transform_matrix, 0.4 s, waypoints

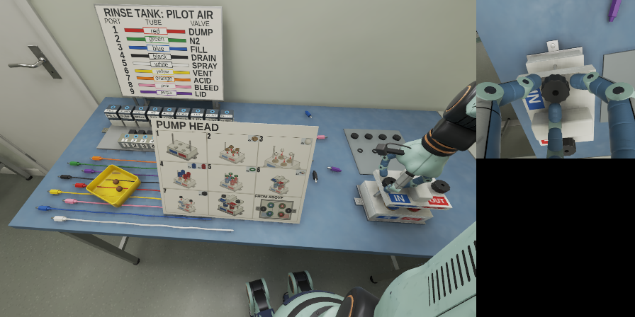R 247 -265 137, 1 -1 -100, 60 -80 1, 40, tips 0 -28 146, 25 14 146, -24 13 146. Base. Head -10 53. Camera 48 197 610, 59 -11 -80, -17 -98 0
matrix: 0.797 0.605 0.006 0.247 0.605 -0.797 -0.005 -0.265 0.002 0.008 -1.000 0.137; gripper: 0.040; thumb: 0.000 -0.028 0.146; index: 0.025 0.014 0.146; middle: -0.024 0.013 0.146
base: 0.000 0.000 0.000
head: -0.176 0.926

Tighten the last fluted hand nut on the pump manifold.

matrix: 0.042 0.999 0.010 0.247 0.999 -0.042 0.001 -0.266 0.002 0.010 -1.000 0.136; index: 0.024 0.014 0.147; middle: -0.025 0.014 0.146
base: -0.001 -0.001 0.000
